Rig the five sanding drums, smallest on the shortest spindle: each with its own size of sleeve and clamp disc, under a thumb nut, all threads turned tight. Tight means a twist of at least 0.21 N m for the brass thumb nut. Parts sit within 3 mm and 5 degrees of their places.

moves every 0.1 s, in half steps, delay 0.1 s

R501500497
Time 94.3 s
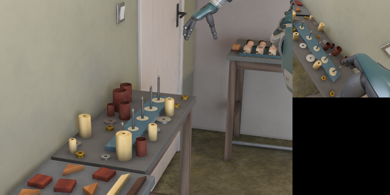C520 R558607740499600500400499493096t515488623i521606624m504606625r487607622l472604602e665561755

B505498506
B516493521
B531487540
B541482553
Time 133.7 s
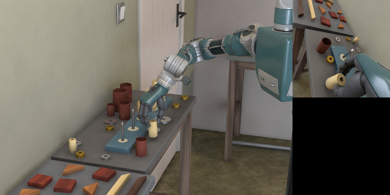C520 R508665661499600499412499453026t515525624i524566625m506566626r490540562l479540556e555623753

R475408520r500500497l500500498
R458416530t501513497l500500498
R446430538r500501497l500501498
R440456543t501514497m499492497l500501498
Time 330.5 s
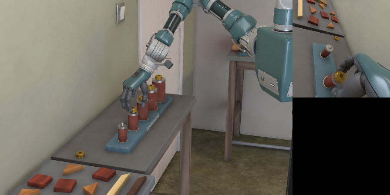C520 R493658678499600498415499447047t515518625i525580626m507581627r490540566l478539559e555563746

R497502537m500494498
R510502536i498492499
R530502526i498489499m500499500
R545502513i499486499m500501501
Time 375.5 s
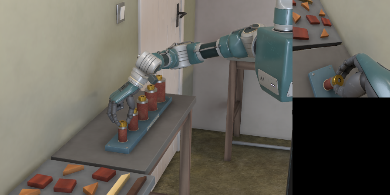C520 R482662648500600499402500478021t515527624i524562625m505563625r490541557l479540552e537626732

R502498499500554500500
R503498501500554500500
R502500499502554499500t506533487r500502499l500501499
R502500499502554499500
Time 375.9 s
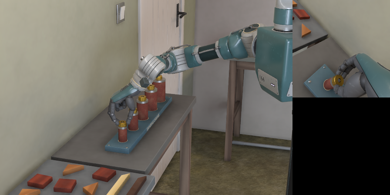C520 R482662648500600498401500516021t514527624i524562625m505563625r490542556l478541551e534629723

R503498501502554499500
R503498501502544499500
R503498501502532499500
R503498501500518500500t509533487
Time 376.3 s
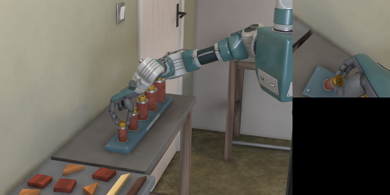C520 R482662648500600499411501545021t512527624i524562625m506563625r490543556l478542551e531631715

hold
hold
R504500500502516499500e493494488
R504500500502530499500t510533487e487488478
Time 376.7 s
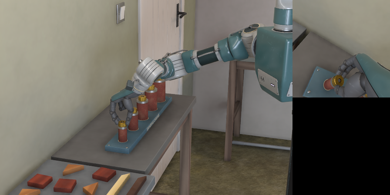C520 R482662648500600499414501551020t512527624i524562625m506563625r490543556l478542551e531631714

R503500501502536499500e484478477
R504500500500534500500t511533486e481460484
R504500502500524500500e484460493
hold
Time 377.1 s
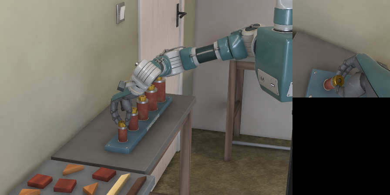C520 R482662648499600499427500569020t512527624i524561625m506563625r490543556l478542551e527625710

hold
Rt513533486
R503500501499504498500
R504500500499516498500e490476492
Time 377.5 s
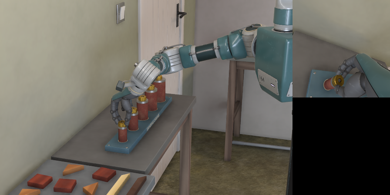C520 R482662648500600499428501570020t513527624i524561625m506563625r490543556l478542551e527624710

R504500500502526499500e483456484
R503498501502520499500
hold
R504500502499504498500
